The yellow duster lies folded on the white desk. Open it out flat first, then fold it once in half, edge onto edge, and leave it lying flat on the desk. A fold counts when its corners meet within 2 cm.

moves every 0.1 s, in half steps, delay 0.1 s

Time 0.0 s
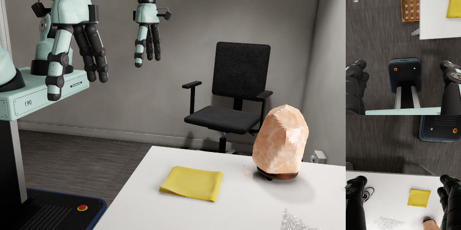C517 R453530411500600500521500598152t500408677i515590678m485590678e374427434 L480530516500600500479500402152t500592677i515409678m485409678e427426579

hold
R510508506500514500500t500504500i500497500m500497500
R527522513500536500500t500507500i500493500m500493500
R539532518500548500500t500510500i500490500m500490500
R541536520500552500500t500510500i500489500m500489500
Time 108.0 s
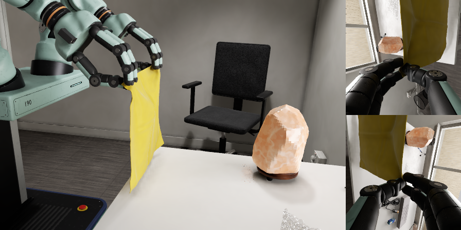C517 R476529416576564488564423490000t500493678i515508679m485507679e363421440 L488529471574564480438577516000t500507677i515492679m485492679e439439562

hold
hold
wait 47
R536508494 L538508492
R571516487500500498500 L573518484500500498500
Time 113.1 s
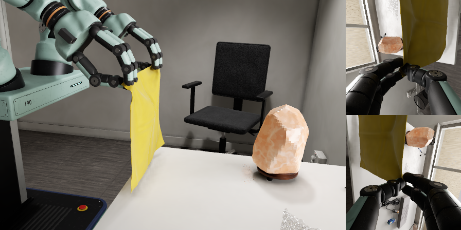C517 R477529415576564488563423490000t500493678i515508679m485507679e365422439 L488529471574564480438577516000t500507677i515492679m485492679e440441561

R589526482 L591526482
R585526480500500498500 L585526482500500498500e540546490
R573528484500500496500 L575528484498500496500e538548490
R569536485498500496500 L569538487e533548488
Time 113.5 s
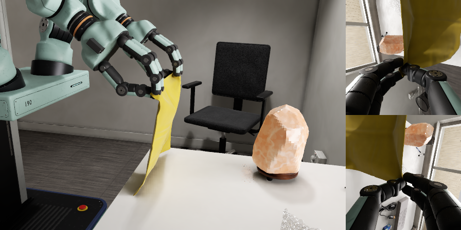C517 R495534412576563488563423490000t500493678i515508679m485507679e381429433 L507534467575563481439577516000t500507677i515492679m485492679e448450559

R563544485498500496500 L563544487498502496500e531548486
R557546487500500496500 L557546487e529550485
R549550488500500494500 L552550489498500494500
R544554490 L546554490
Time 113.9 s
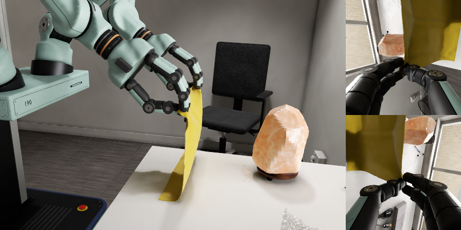C517 R509544409578562488561421491000t500493678i515508679m485507679e395439429 L520544464576562480440579515000t500507677i515492679m485492679e454461555

R538552490498502494500 L540554490498502494500
R534550492 L536550494
R530544495 L530544495500500496500
R526538495500500498500 L524540495
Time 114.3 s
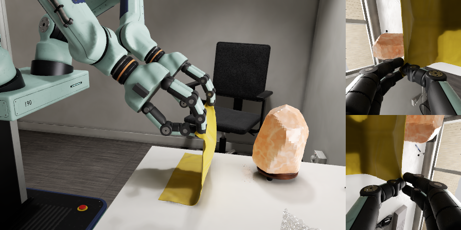C517 R517555407580559487559419491000t500493678i515508679m485507679e405448427 L529555463578559480443581515000t500507677i515492679m485492679e457470551

R522536495500500496500 L522538495498502498500
R520538497 L524536497e514536495
R522536497 L522536495500500498500e512538493
R520534495 L520534495500500498500
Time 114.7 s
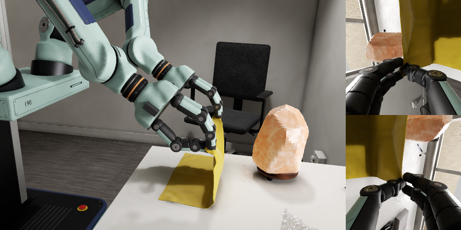C517 R523564406581558487557418491000t500493678i515508679m485507679e411455425 L535564461579558479444581515000t500507677i515492679m485492679e459478549

R512520495 L512520497
R504506500
hold
L500498500
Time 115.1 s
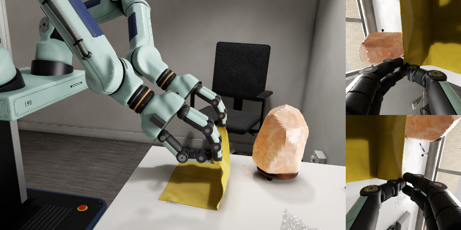C517 R524567406581558487557418491000t500493678i515508679m485507679e413458425 L536567461579557479445582515000t500507677i515492679m485492679e460480548

hold
hold
hold
hold
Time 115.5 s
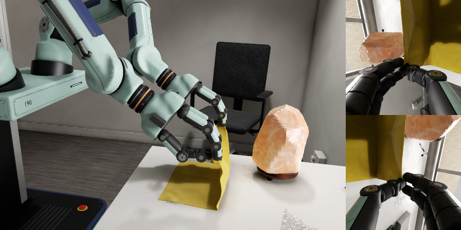C517 R525567406581558487557418491000t500493678i515508679m485507679e413457425 L536567461579557479445582515000t500507677i515492679m485492679e460481548

hold
hold
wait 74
R492510506500504500500 L500510504500504500500
R483520511500508500500 L498520508500510500500
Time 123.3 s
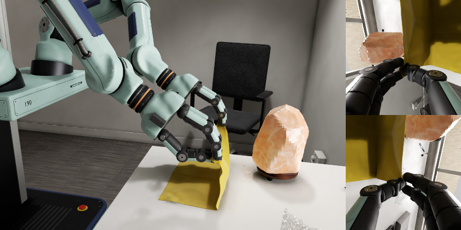C517 R524567406581558487557418491000t500493678i515508679m485507679e414457425 L536567461579557479445582515000t500507677i515492679m485492679e460481549

R475530513500508502500 L491530512500508502500
R469536514 L479534511500504504500
R465540512500502504500 L473538511500502504500
R467540514500502506500 L471540511502500504500
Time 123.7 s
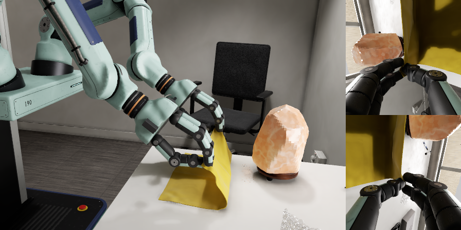C517 R517575409579559484558419488000t500493678i515508679m485507679e416458427 L532575463577559475444581518000t500507677i515492679m485492679e462482551

R471538513 L471540513502500504500
R469536512500500504500 L471536511502500504500
R468536510502500506500 L469536512502500506500e506514502
R471534511 L468534510
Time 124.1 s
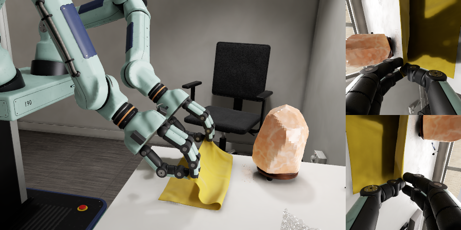C517 R511583411577562484561421487000t500493678i515508679m485507679e417460427 L526583466575562476441579519000t500507677i515492679m485492679e462484551

R474530509500500504500 L474530509500500504500
R478522505 L478522505
R482516505500500502500 L482516505500500502500
R482514505 L484514505
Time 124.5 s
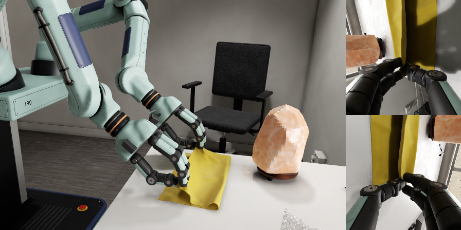C517 R506588413576563484562423487000t500493678i515508679m485507679e418462426 L521588467574563476440578519000t500507677i515492679m485492679e463486551

R482514505500500502500 L484514505502500502500
R484514503 L484514505
R492508502 L490508502
hold
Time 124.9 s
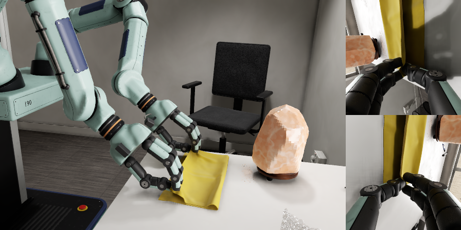C517 R503591413575564484563423487000t500493678i515508679m485507679e418463425 L518591468573564476439577520000t500507677i515492679m485492679e463486550

hold
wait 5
R498500500
hold
hold
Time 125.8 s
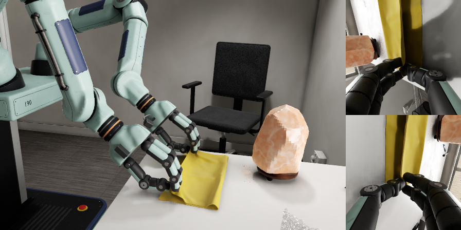C517 R503591413575564484563423487000t500493678i515508679m485507679e418463425 L518591468573564476439577520000t500507677i515492679m485492679e463486550

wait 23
L498500500
R498500500 L496502502
R494502500 L492502502
R492504500 L490502504
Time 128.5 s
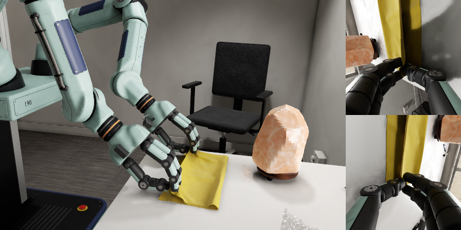C517 R502591414575564484563423487000t500493678i515508679m485507679e418463425 L517591468573564476439577520000t500507677i515492679m485492679e463486550

R492504500 L490502502
R494502500 L494502502
hold
hold
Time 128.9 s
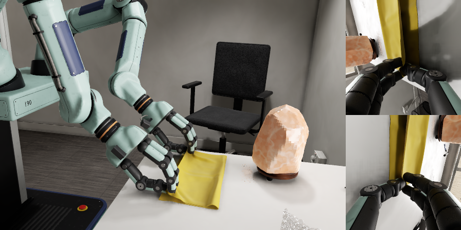C517 R501592414575564484563423487000t500493678i515508679m485507679e418464424 L516592469573564476439577520000t500507677i515492679m485492679e462486550

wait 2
R502496498 L502498500
R504494498t500506496i500496497m500495497 L504494500t500494496i500504497m500504497
R504492500t500487499i500513499m500513499 L504492500t500513500i500487500m500487500
Rt500476499i500524499m500523499 L500494500t500525499i500477499m500472499
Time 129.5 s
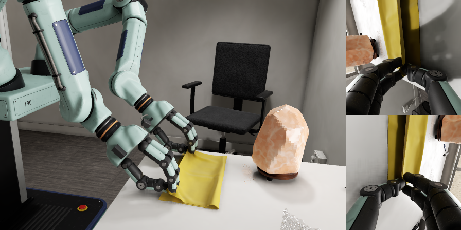C517 R502591413575564484563423487000t500492677i515509678m485508678e418463425 L516591469573564476439577520000t500508676i515491678m485491678e462485550

R496494502t500469500i500532500m500531500 L496494500t500532500i500469500m500474500
R490494502t500474500 L490494502t500526500m500477500
R482496503t500481500i500513500m500515500 L482496507t500519500i500486500
R476500503t500484501 L478500509t500516501
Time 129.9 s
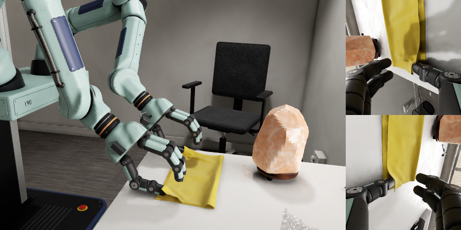C517 R500589414575564484562423487050t500466675i515539678m485538679e416461425 L514589469573564476440577520049t500534675i515462678m485462678e462483550

R472502505t500485501 L474502509t500515501e502498506
R470500505t500485501 L473502511t500515501e500494506
R466498506502500502500t500485501 L471500513t500514501e496488500
R464492504t500486502 L467494512t500514502e494482500
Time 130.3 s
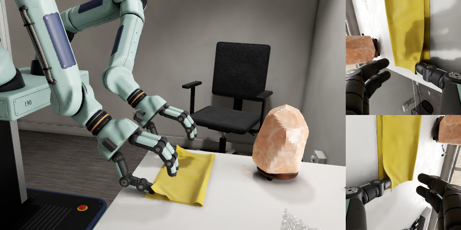C517 R493587415575564484563423487060t500458675i515540678m485540678e413458424 L508587471573564476439577520060t500542675i515460678m485460678e462481551

R458482506 L463482514
R454470508 L459472518
R450456508t500496501 L453456518
R448446511t500506500 L449444517t500494500
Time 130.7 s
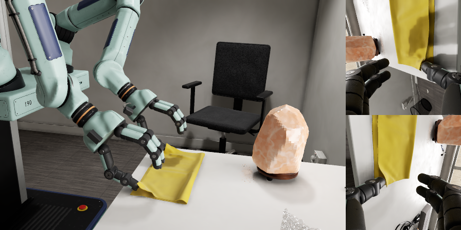C517 R485581416575564484563424487070t500448677i515540678m485540678e406451424 L500581474573564476439577520070t500552677i515460678m485460678e459473552

R448438511t500509499 L451438516t500491500e479442515
R452434510t500509499 L453436516e477444517
R458436510 L459436516t500495500e473442517
R462440508 L463436512e473444515
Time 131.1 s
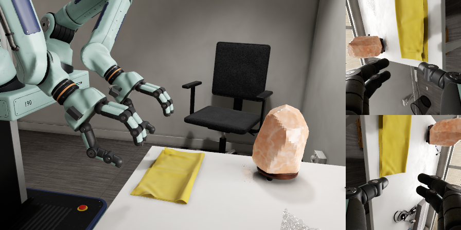C517 R473566419575564484563423487061t500457676i515540678m485540678e393438428 L489566478573564476439577520061t500543677i515460678m485460678e454460556

R470448505 L472446509
R480460505 L480460507
R490478502 L490480502
L498492500
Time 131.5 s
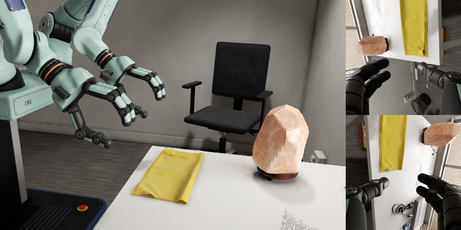C517 R469558420575564484563423487060t500457676i515540678m485540678e384431431 L485558479573564476439577520060t500543677i515460678m485460678e450453558

L500500500
hold
hold
hold
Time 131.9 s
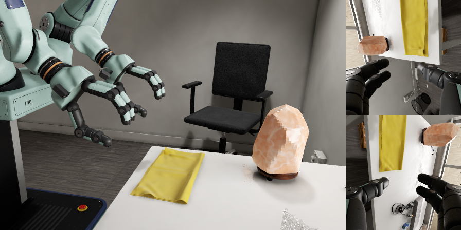C517 R469558420575564484563424487060t500457676i515540678m485540678e384431431 L485558479573564476439577520060t500543677i515460678m485460678e450452558

hold
hold
hold
hold
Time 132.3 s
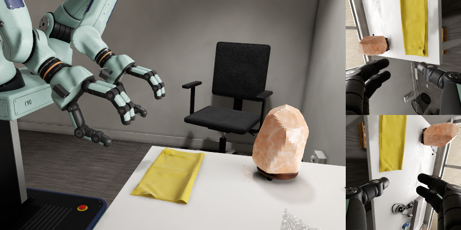C517 R469558419575564484563424487060t500457676i515540678m485540678e384431431 L485558479573564476439577520060t500543677i515460678m485460678e450452558

hold
hold
hold
hold
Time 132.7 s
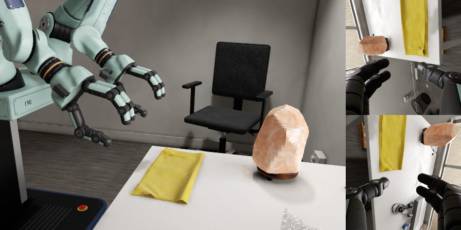C517 R469558419575564484563424487060t500457676i515540678m485540678e384431431 L485558479573564476439577520060t500543677i515460678m485460678e450452558

done
